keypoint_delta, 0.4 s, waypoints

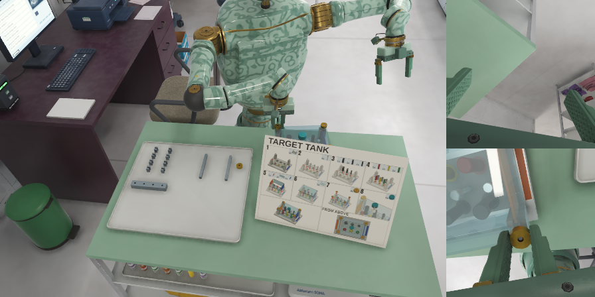R 136 943 990, 1 100 0, -100 1 4, 22. L 574 824 1088, 10 92 -37, 96 0 28, 110. Base. Camera 1056, -6 73 68, 100 8 0

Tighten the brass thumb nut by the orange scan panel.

R501499499469501487529500516 L500500500 B500500500
